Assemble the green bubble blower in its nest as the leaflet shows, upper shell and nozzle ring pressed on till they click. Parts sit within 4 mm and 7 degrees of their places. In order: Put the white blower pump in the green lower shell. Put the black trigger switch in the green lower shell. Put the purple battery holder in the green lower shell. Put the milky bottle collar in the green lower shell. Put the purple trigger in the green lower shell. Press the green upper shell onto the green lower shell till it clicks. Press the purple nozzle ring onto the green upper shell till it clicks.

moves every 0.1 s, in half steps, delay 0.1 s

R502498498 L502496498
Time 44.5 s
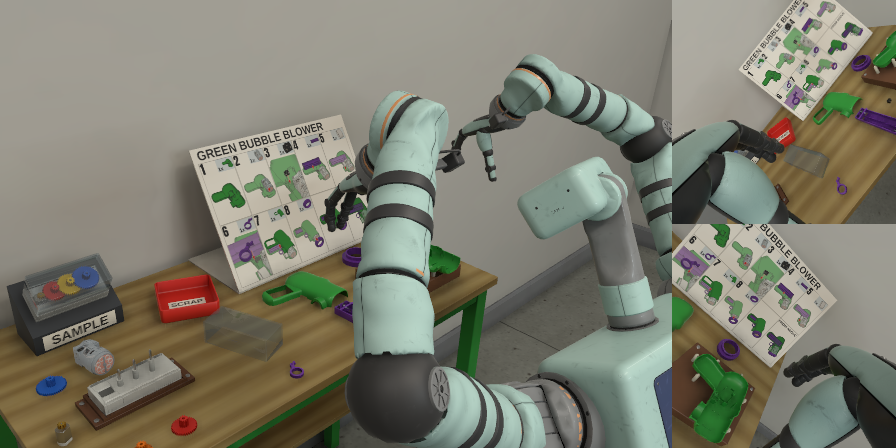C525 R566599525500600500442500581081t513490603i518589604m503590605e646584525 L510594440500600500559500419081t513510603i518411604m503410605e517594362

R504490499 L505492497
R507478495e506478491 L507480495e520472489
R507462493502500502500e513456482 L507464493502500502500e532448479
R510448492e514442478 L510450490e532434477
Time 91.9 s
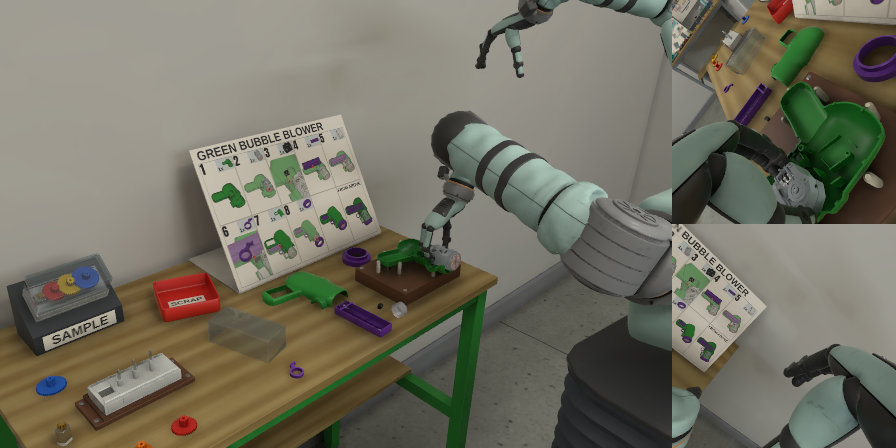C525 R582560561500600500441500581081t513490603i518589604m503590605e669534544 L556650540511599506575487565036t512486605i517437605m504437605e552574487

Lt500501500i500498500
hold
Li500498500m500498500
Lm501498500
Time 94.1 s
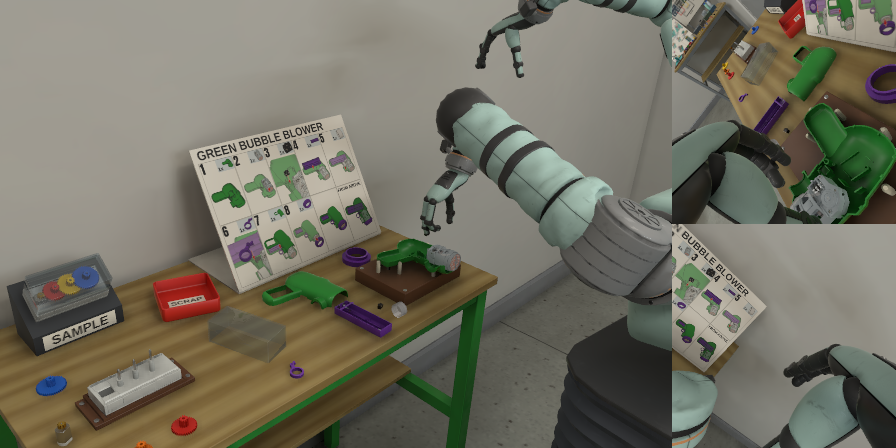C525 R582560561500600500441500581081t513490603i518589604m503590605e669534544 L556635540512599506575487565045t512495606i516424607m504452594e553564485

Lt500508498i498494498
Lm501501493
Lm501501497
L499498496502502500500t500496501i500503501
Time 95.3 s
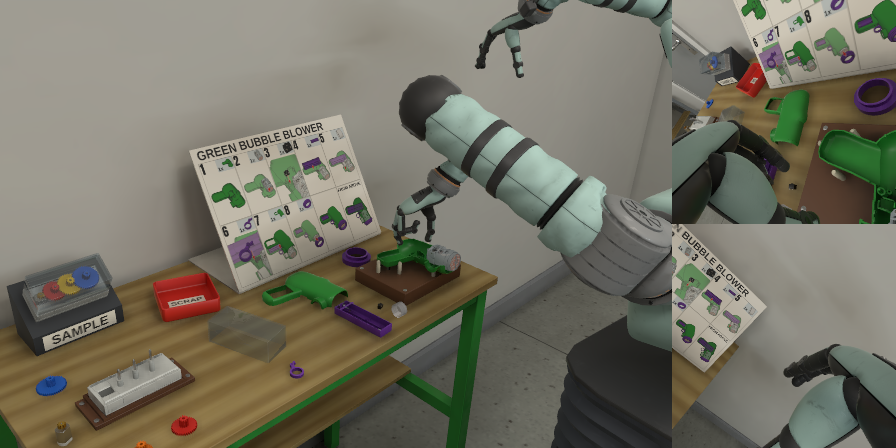C525 R582560561500600500441500581081t513490603i518589604m503590605e669534544 L540637524508600504599492509025t513486605i513435605m505464562e535555464

L443504441503564507500t500498500i500505500
L447510444503560507500t500497500
L461536457503544507500t501494498i501509498
L478562474501528504500t500498500i500502500
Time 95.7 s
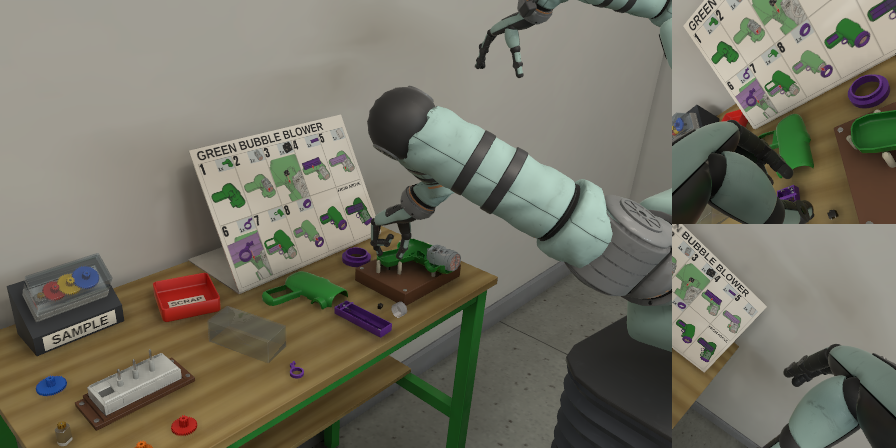C525 R582560561500600500441500581081t513490603i518589604m503590605e669534544 L528639512504600504592498461014t513479605i513442606m505464562e523555441

L490562488t501493498i501507498m500500499
L498546498500502500500t499502501i499497501m499500500
L502524500m500500501
Lm500500501
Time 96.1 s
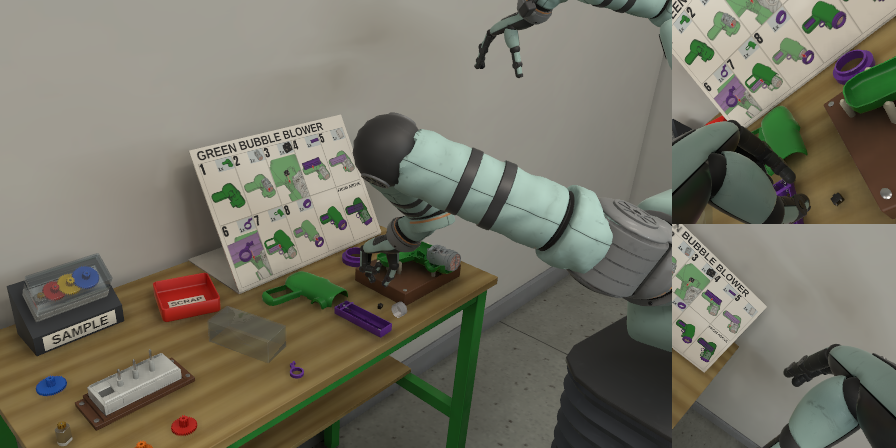C525 R582560561500600500441500581081t513490603i518589604m503590605e669534544 L524651509503600504586500449006t513474604i514448604m505464562e519563439

Lt500501500
hold
hold
hold
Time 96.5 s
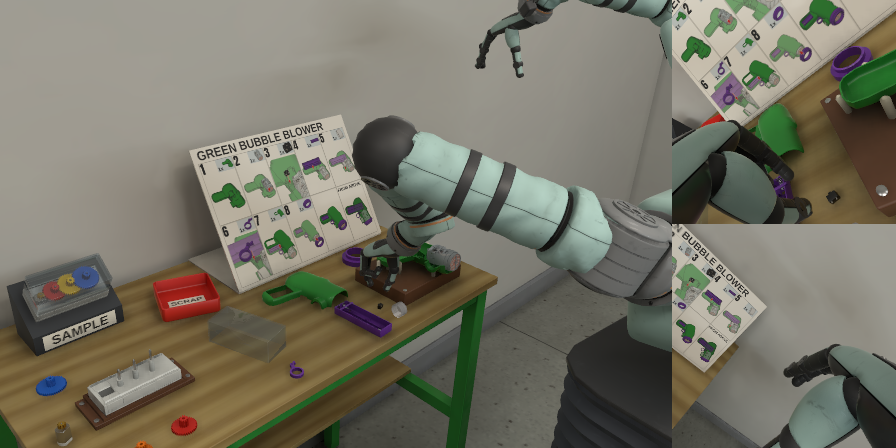C525 R582560560500600500441500581081t513490603i518589604m503590605e669534544 L524652508503600505586500450011t513477604i513444606m505464563e519563440

hold
L504496501
L504496501
hold
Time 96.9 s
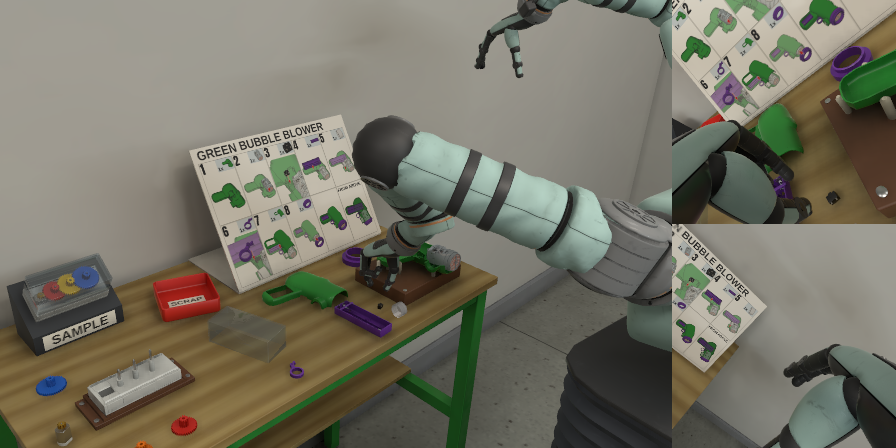C525 R582560561500600500441500581081t513490603i518589604m503590605e669534544 L524652509503600504586500450011t513477604i513444606m505464563e519563440

hold
L505516507500504500500t500499500i500502500
L510536514500508500500t501492498i501509498m500500499
L508538512t500498500i500503500m500500499
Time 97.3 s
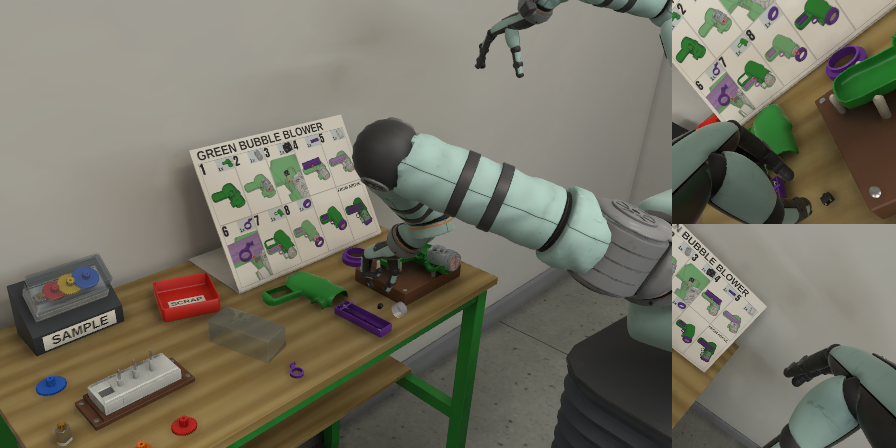C525 R582560560500600500441500581081t513490603i518589604m503590605e669534544 L525655510503600504585500448010t513477604i513445606m505464563e519564441

L505530505500502500500t501495499i501506498
L502524500t501486496i502514495m500500498
L502520498t500501500i500501500m500500501
L502514498t500494498i501506498m500500499
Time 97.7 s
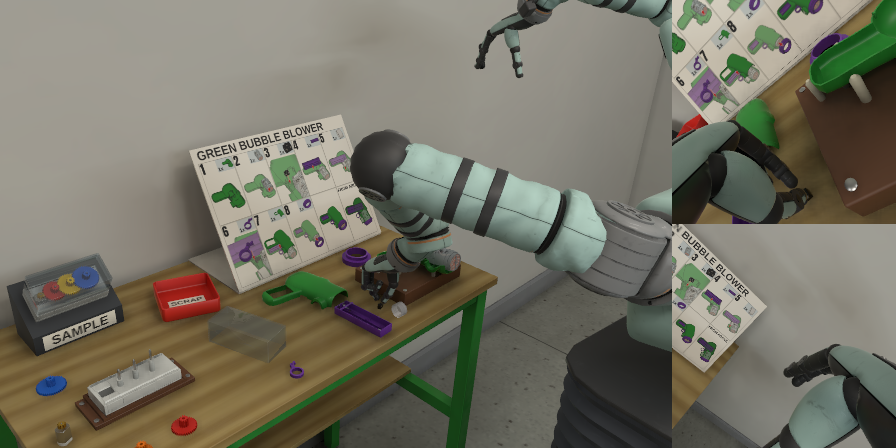C525 R582560561500600500441500581081t513490603i518589604m503590605e669534544 L525663511503600504584499446000t514467602i514457602m505464561e519570445

L502510498t499506502i499492502m500500501
Lt499506502i499493502m500500501
Lt499508503i498491503
Lt499506502
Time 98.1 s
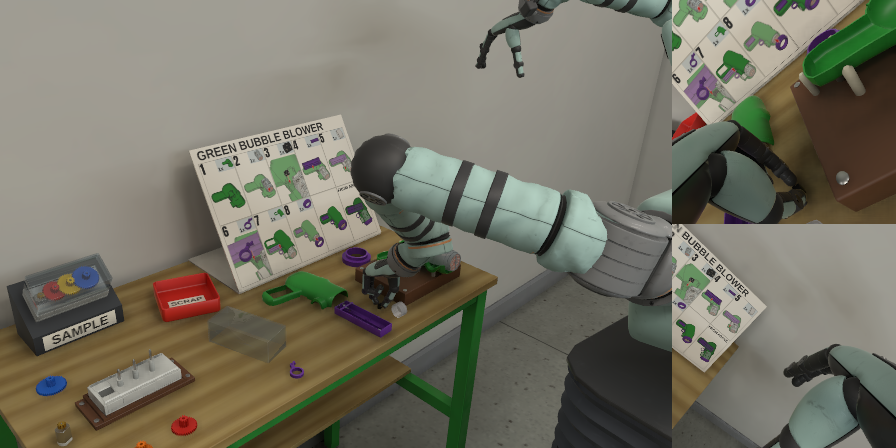C525 R582560560500600500441500581081t513490603i518589604m503590605e669534544 L526664511503600504584500446002t513472604i513450605m505464562e519571446

Lt500502501i499498501
Lt500496500i500502500
Lt501493500i501505500
Li501506500
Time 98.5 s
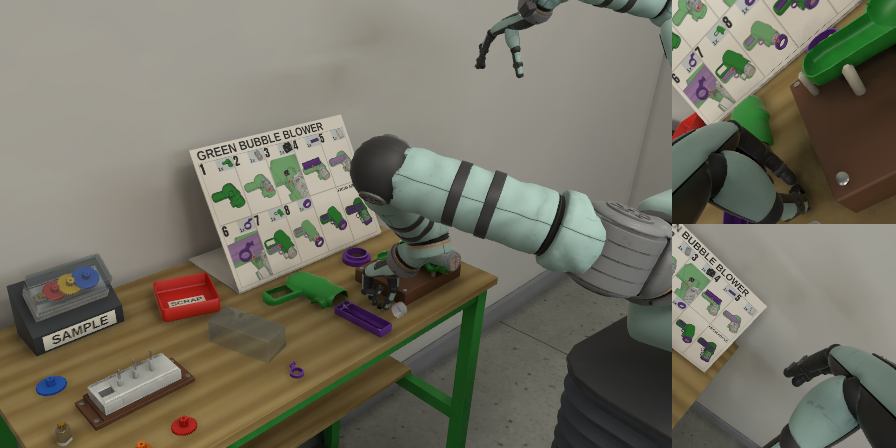C525 R582560560500600500441500581081t513490603i518589604m503590605e669534544 L526664511503600504584500446004t512473605i513449606m505464562e519572446

Lt500493500i501506500
Lt500496499i500504499
Lt500493497i501507497m500500498
Lm500500497
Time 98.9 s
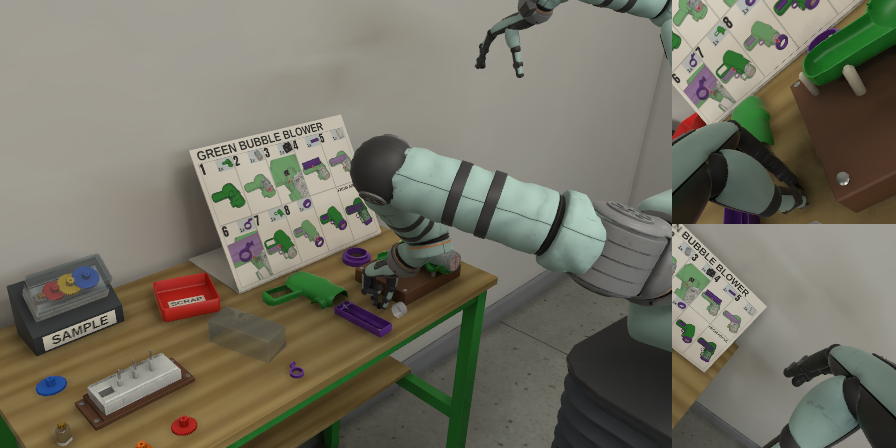C525 R582560561500600500441500581081t513490603i518589604m503590605e669534544 L526664511503600504584500446000t513469606i513451606m505464562e519571446

Lt501490497i502509497
Lt501491498m500500497
hold
hold
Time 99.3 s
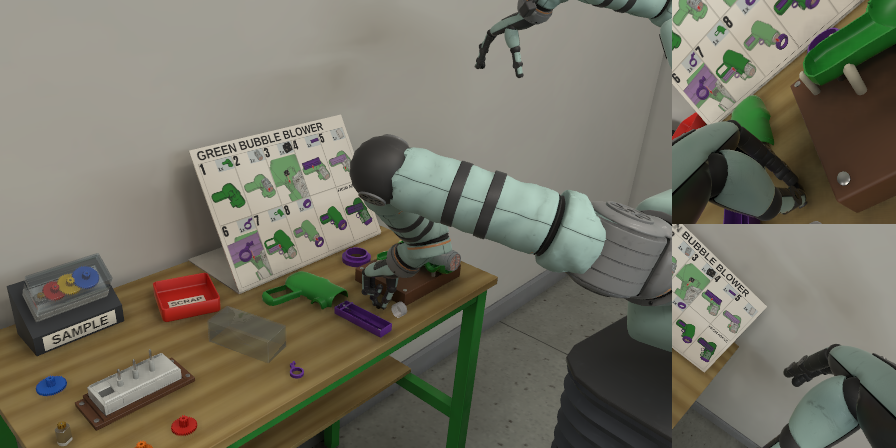C525 R582560560500600500441500581081t513490603i518589604m503590605e669534544 L525664511503600504584500446000t512469605i514452606m505463559e519572446

L502490500m500500498
L502480500
L502464498
L502448498
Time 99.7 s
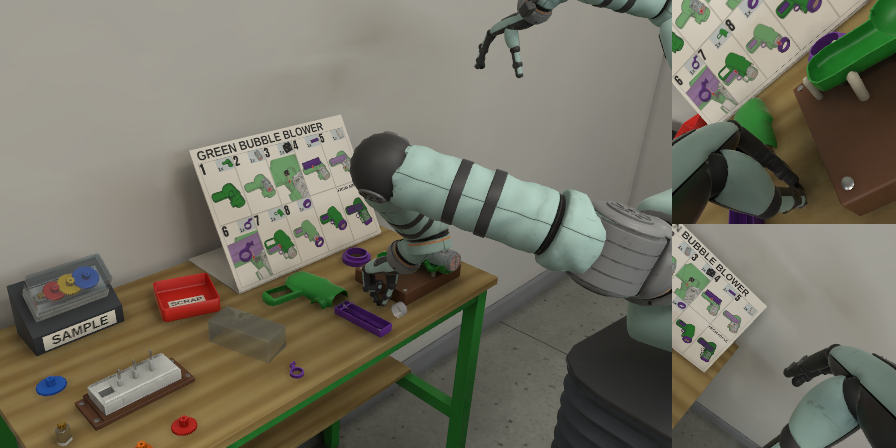C525 R582560561500600500441500581081t513490603i518589604m503590605e669534544 L525662511503600504584500446000t512469605i514452606m505463557e519570446

L502426498
L504408501500502500500
L514410513500504500500
L527426529500508500500
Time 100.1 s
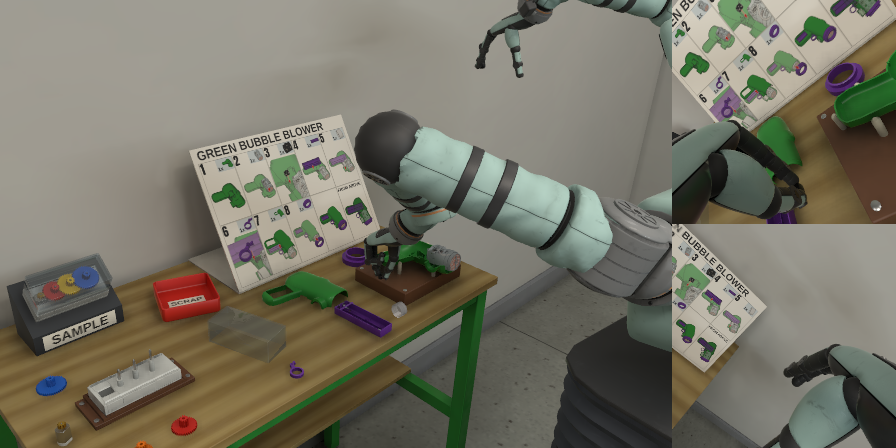C525 R582560560500600500441500581081t513490603i518589604m503590605e669534544 L526646512503600505584500445000t512469605i514452606m505463557e520562440

L548456551500514500500e523476543
L561484570500518500500
L568496577500520500500
L568498575500520500500
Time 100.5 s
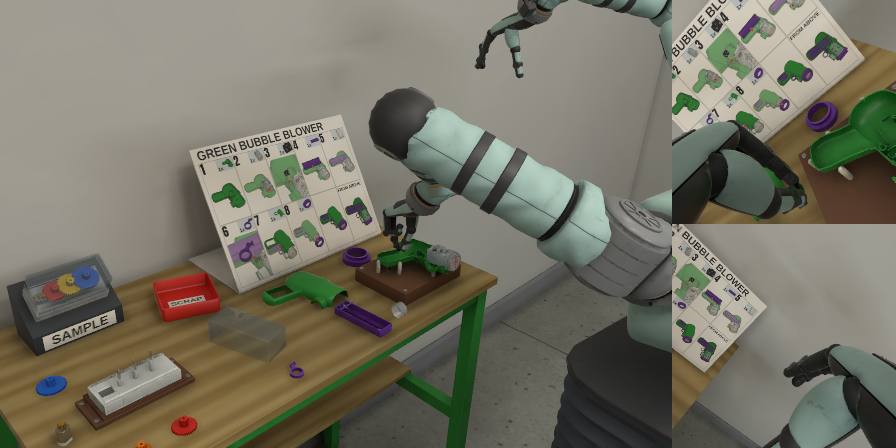C525 R582560561500600500441500581081t513490603i518589604m503590605e669534544 L536638524504600504577500437000t512469605i514452606m505463557e525556447

L564506566500518500500t502491498m500499499
L554516554502516500500
L531528532502510500500
L508536510
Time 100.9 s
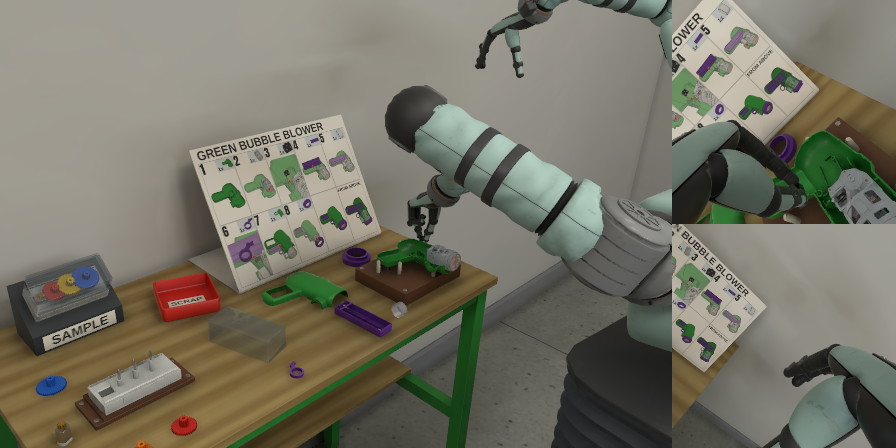C525 R582560561500600500441500581081t513490603i518589604m503590605e669534544 L549641538504600503569500427000t513469606i514452606m505463556e531558462

L500524500
hold
hold
hold
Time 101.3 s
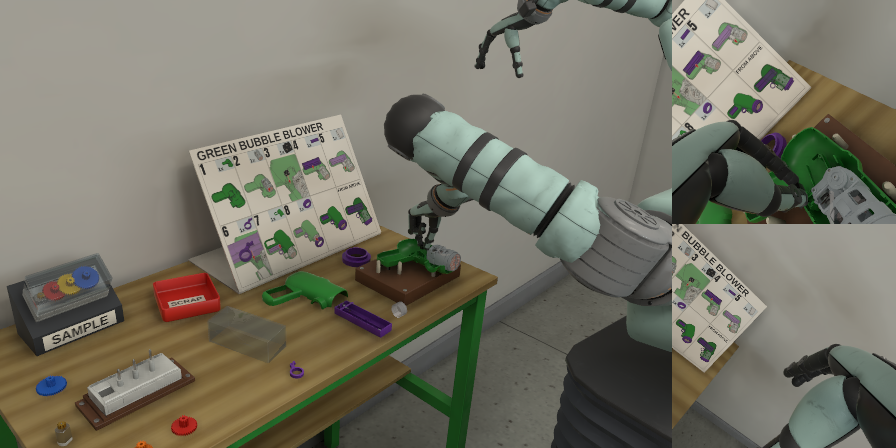C525 R582560561500600500441500581081t513490603i518589604m503590605e669534544 L549645539504600503568500427000t513469606i514452606m505462556e531562464

hold
hold
L501498496
hold
Lt503491497
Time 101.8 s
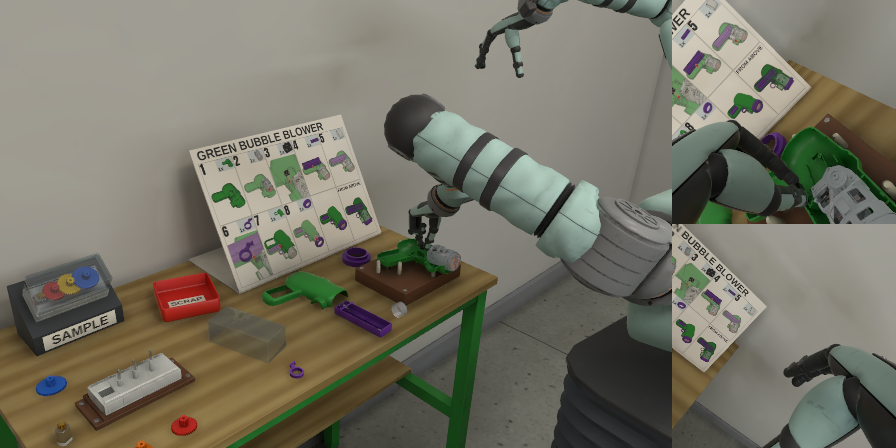C525 R582560561500600500441500581081t513490603i518589604m503590605e669534544 L549646538504600503568500427000t513469606i514452606m505462556e531562464

hold
hold
L502500500495500505500
L502502500490500510500
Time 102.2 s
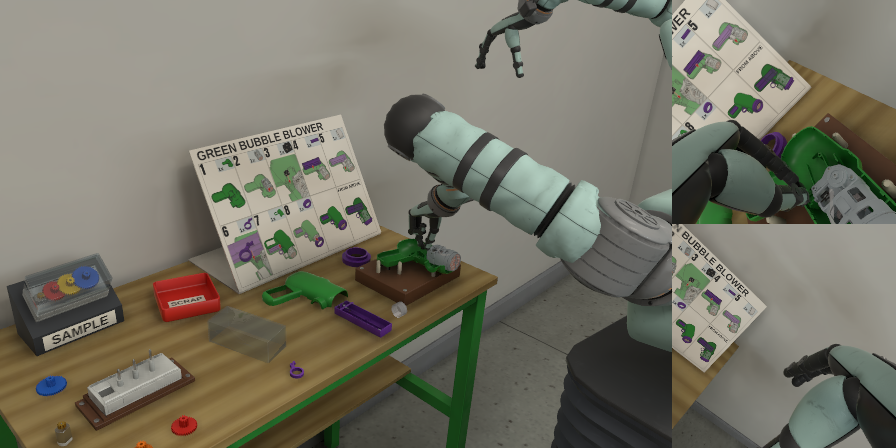C525 R582560561500600500441500581081t513490603i518589604m503590605e669534544 L549646538503600503568500427000t515469605i514452606m505462556e531562464

L504504501490500512500
L504504501489502514500
L502502500490500512500
L502500498492500509500t500491497
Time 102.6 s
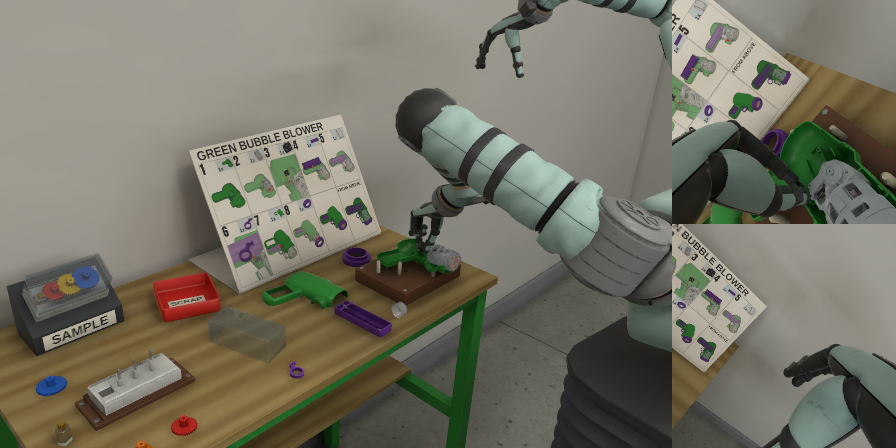C525 R582560561500600500441500581081t513490603i518589604m503590605e669534544 L549647538494600495568500427000t515469605i514452606m505462556e536561469

L502500498495500505500
hold
hold
hold
L500504498
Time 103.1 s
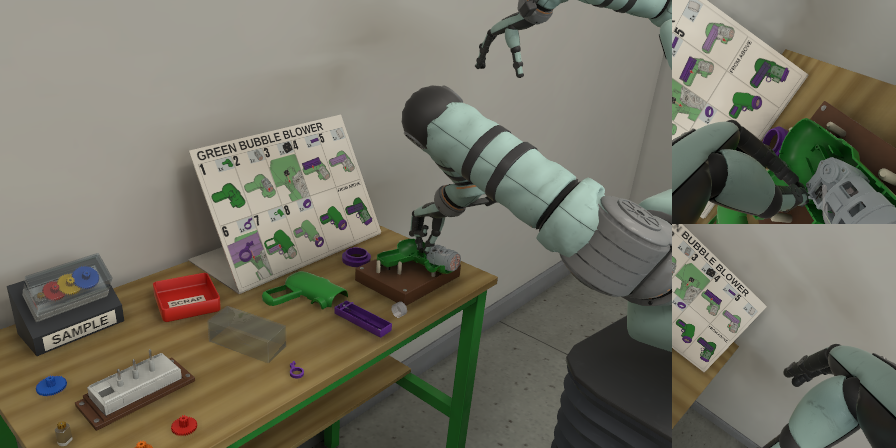C525 R582560561500600500441500581081t513490603i518589604m503590605e669534544 L549648538491599491568500427000t514468605i514452606m505462556e538560472

L500510498502500498500
L503510496503500496500
L501508496505500495500
L499504496512500488500
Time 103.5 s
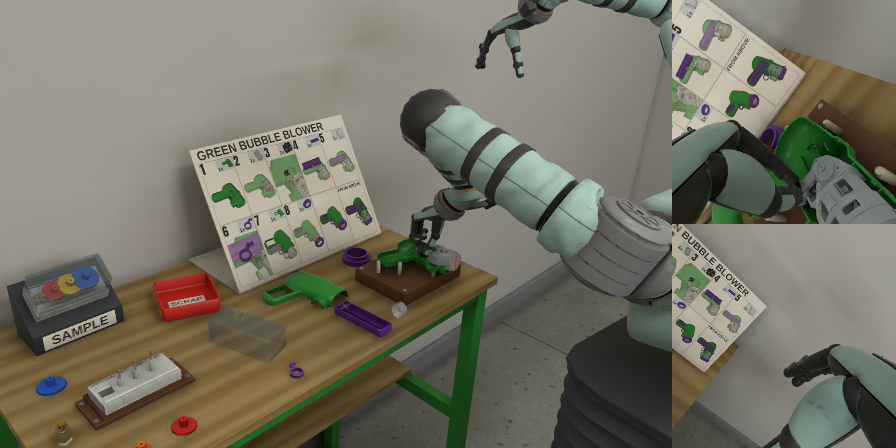C525 R582560561500600500441500581081t513490603i518589604m503590605e669534544 L549650538492599492568500427000t514468605i514452606m505462556e537562472

L497500493520500479500
L497500493522500477500
L497500493520500479500
L499500496515500482500
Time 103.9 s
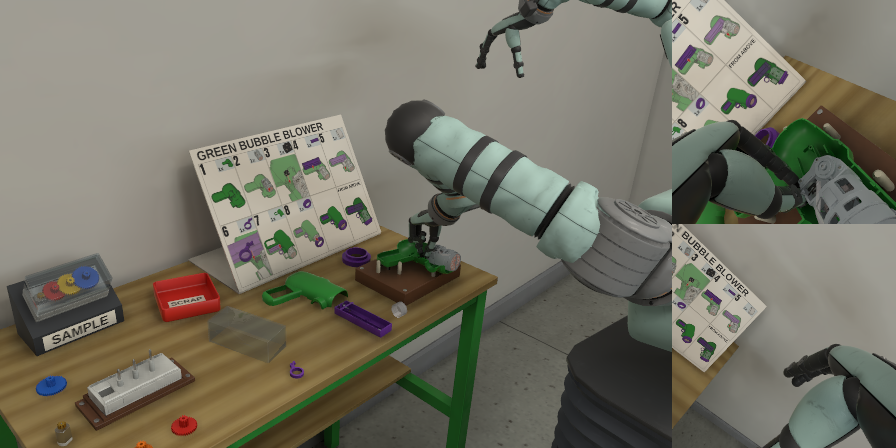C525 R582560561500600500441500581081t513490603i518589604m503590605e669534544 L549650538505600505568500427000t513468605i514452606m505462556e531565465

L499500496510500488500
hold
L500500498502500498500
hold
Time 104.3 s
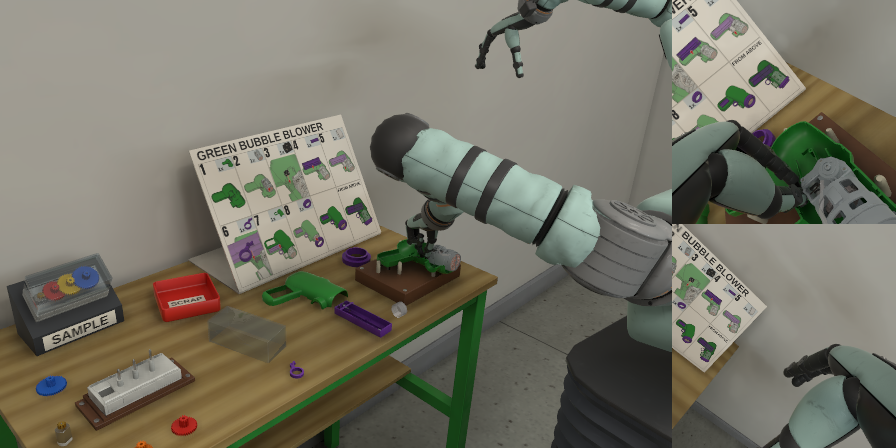C525 R582560561500600500441500581081t513490603i518589604m503590605e669534544 L549650538514598513568500427000t514468605i514452606m505462556e526568460

hold
Lt501494498i500507498
Lt500498499i500502499
Lt500501500i500499500
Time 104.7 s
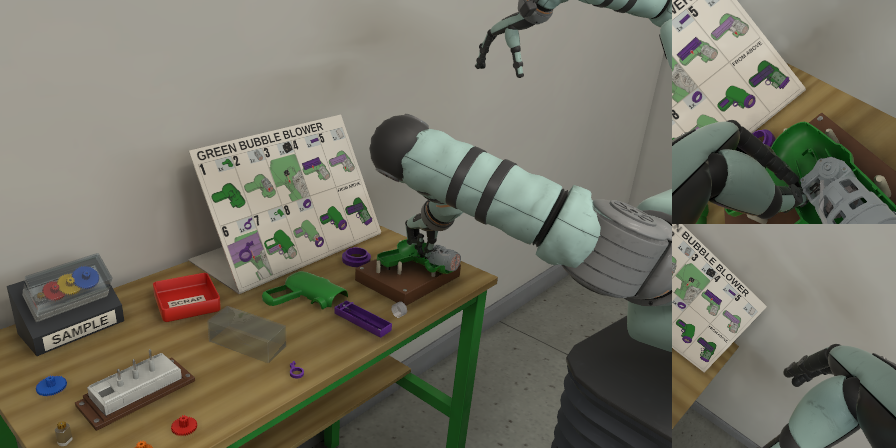C525 R582560561500600500441500581081t513490603i518589604m503590605e669534544 L549650538514598513568500427000t514469605i514452606m505462556e526568460

Lt500501500
Lt500502500i500498500
Lt500502500i500497500
Lt500506500i499494500m500500501
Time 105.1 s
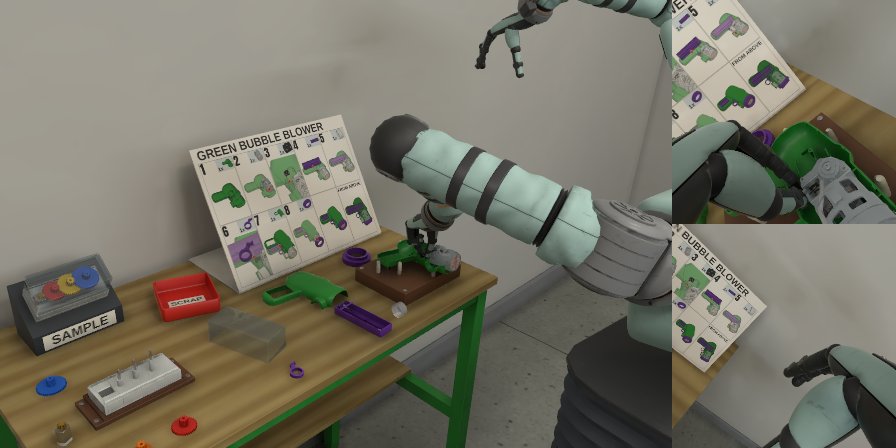C525 R582560561500600500441500581081t513490603i518589604m503590605e669534544 L549650538514598513568500427001t513470605i514450606m505462556e526568460

Lt500510499i499489499m500501503
Lt500508500i499489499m500501504
Lt499504499i499495499m500501504
L502496498i499501500m500500504
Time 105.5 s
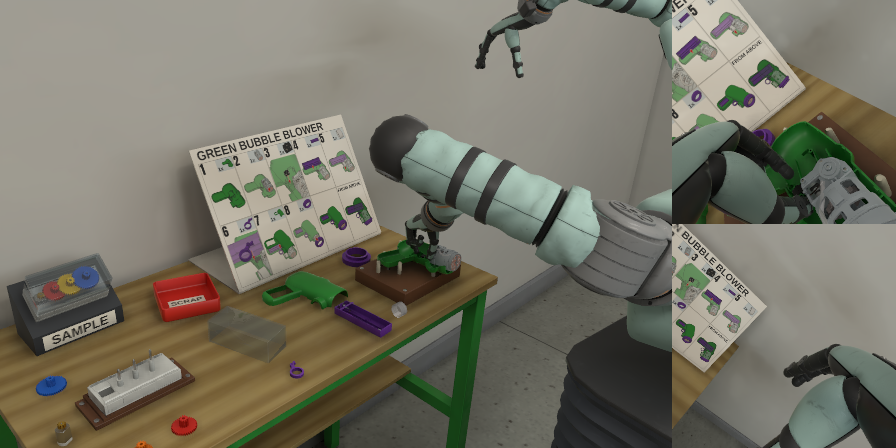C525 R582560561500600500441500581081t513490603i518589604m503590605e669534544 L549651538514598513568500427013t513478605i513441605m505463558e526568460

Li500503500
hold
hold
L502486498
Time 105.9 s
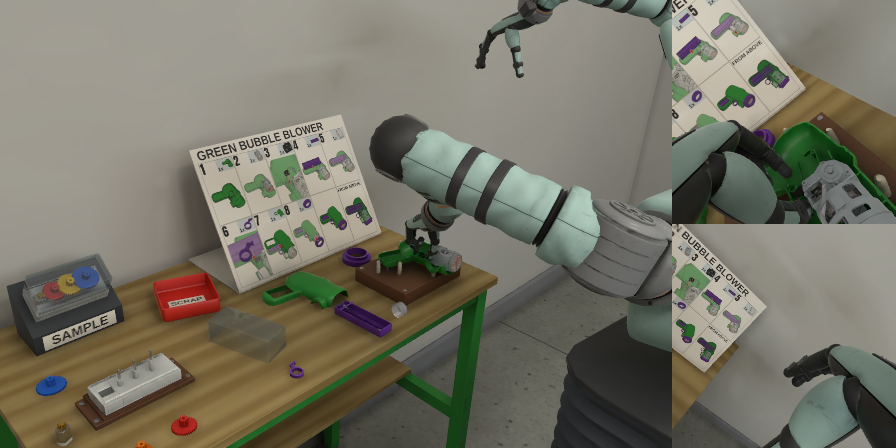C525 R582560561500600500441500581081t513490603i518589604m503590605e669534544 L549651538514598513568500427014t513479604i513441605m505464562e526568460

L502472498
L502452498
L502438498
L500442498
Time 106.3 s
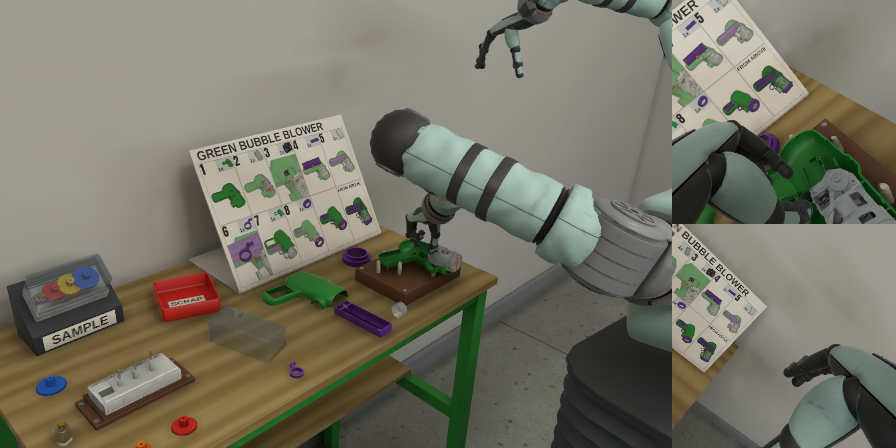C525 R582560561500600500441500581081t513490603i518589604m503590605e669534544 L549645538514598513568500427014t512479604i513442605m505463562e526565458

L500454498
L502474498
hold
hold
